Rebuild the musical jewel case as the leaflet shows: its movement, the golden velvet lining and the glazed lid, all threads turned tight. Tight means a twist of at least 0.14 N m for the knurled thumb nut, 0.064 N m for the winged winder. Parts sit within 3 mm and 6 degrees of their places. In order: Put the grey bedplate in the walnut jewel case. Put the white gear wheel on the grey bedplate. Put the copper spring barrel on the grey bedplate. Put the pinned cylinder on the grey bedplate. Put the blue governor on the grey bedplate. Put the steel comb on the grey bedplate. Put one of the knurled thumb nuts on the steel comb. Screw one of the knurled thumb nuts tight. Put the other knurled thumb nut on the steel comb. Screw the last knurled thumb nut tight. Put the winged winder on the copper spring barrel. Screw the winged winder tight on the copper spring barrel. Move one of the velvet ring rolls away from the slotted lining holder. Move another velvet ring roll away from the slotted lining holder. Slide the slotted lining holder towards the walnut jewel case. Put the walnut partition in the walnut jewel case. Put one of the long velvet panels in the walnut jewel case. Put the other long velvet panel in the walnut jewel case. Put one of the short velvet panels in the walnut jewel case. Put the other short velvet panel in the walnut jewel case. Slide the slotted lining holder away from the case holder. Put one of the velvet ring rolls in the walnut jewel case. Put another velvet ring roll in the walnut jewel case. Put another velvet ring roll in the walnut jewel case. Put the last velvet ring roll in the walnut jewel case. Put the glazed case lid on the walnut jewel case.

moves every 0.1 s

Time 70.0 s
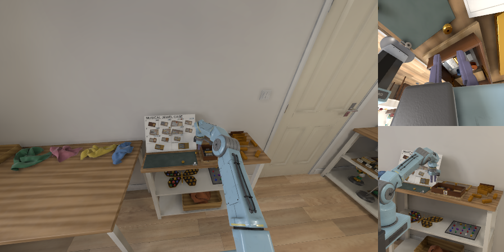C531 R521665439499600499529501596028e543594363

R490512507501472501500
R493519505500479501500
R496523503500488500500
R498521501501495500500
R500513501
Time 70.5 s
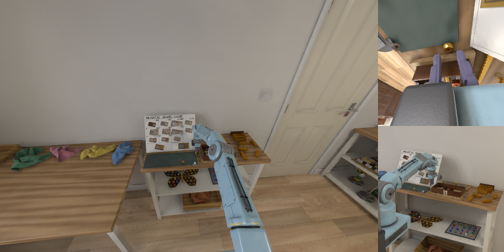C531 R517675441498600499489500599028e540604365

hold
hold
hold
hold
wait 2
R500506500499500498500
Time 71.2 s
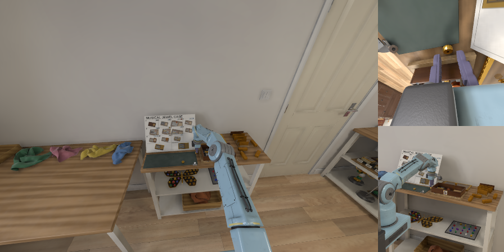C531 R517676441497600500489500599028e540604365

R501511500498500497500
R500514500
R501511500
R500507501
R500503503
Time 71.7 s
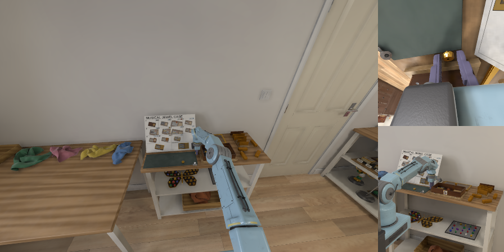C531 R517681442500600498489502599028e538610366

hold
R500500501
hold
R500500500500500500483
hold
hold
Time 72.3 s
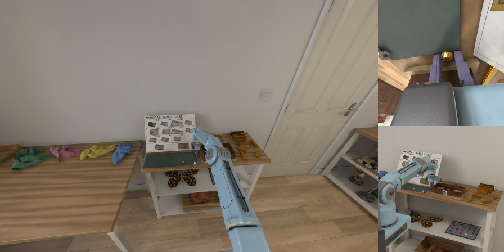C531 R517681442500600498489502599020e537611366

hold
hold
hold
hold
hold
R500487500
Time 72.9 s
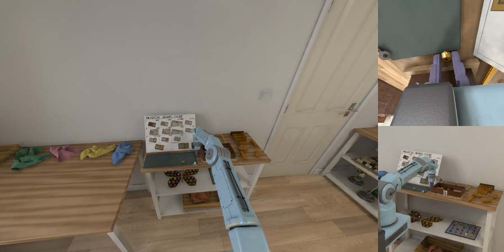C531 R517681442500600498489502599020e537611366

R500472500500500499500
R504462497501500497500
R509462494501500495500e507466495
R518471490501500491500e510465492
R525484486502500486500e509464490
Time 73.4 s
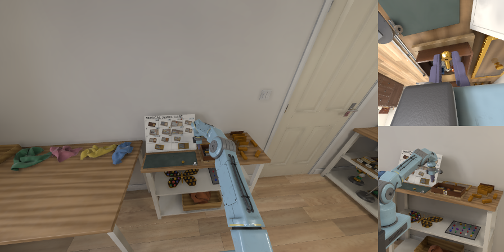C531 R523664439511599500490501599020e539596363

R530494483502500483500
R531499482502499483500
R527507484502499484500
R522514487502500487500
R513520493501500492500
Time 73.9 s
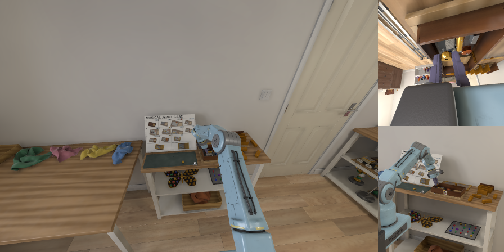C531 R537667431537593504489500599020e541583359

R506521497500500496500
R502514499
hold
hold
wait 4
R499500499
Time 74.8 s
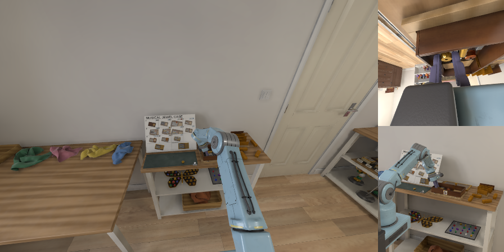C531 R538672431539592504489500599020e540586360

R498500498
R498500497
R498500497499500499500
R499501498
R499504499
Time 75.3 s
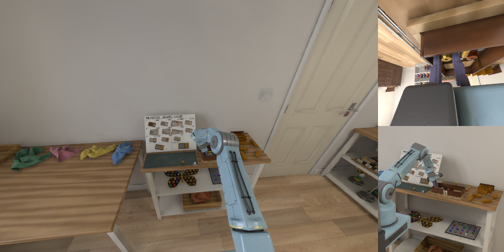C531 R537672429540592503489501599020e539585360

R500505500
R500505500
R500505500
R500505500
hold
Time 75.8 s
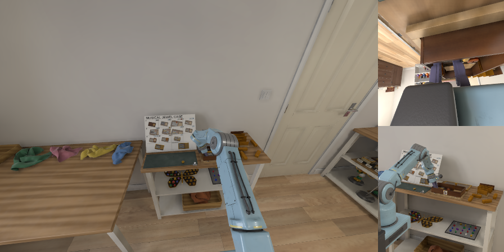C531 R537675429540592503489501599020e539587360

R500501500
hold
hold
R500500499500500500510
R500500499500500500506
hold
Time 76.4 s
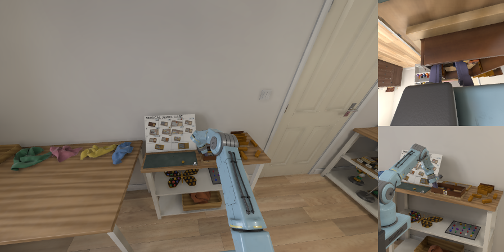C531 R537675429540592503489501599026e539587360

hold
hold
hold
R500489499499499501500
R500479499498496502500
R501478500496490503500
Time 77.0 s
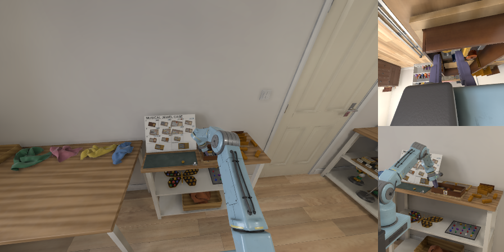C531 R537669429538592503484503599026e540584359

R502485501493483505500
R503491502491475508500
R503495502489469511500
R503498503490466511500
R503500503491465512500
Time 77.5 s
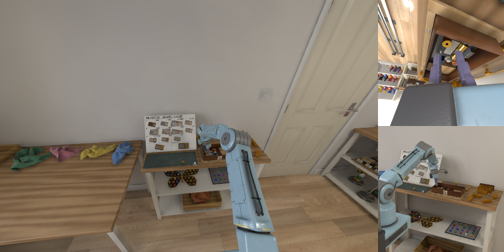C531 R538666430520598502436512576026e550582358

R503499502493465512500e529507501
R503500503495466511500
R502503503497470510500
R501506502498475508500
R501512501498484506500
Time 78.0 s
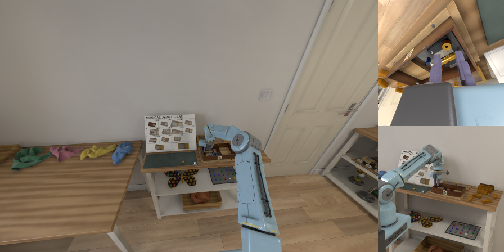C531 R539668431502600500405501530026e562586359

R500515501499492503500
R500510501500497501500
R500503500
hold
hold
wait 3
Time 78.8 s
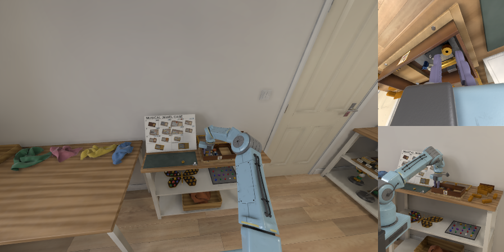C531 R539671431500600500403500526026e564589360

R501505499499500500500
R501511499498499500500
R500513499
R500510500
R499505500
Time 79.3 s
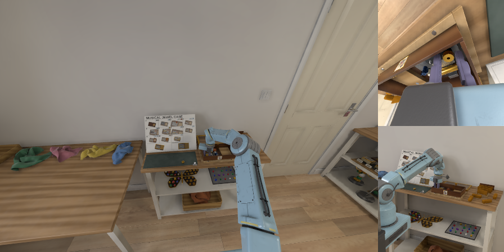C531 R539675431500600498403500525026e564592361

R498502501
hold
hold
R499500500500500500486
hold
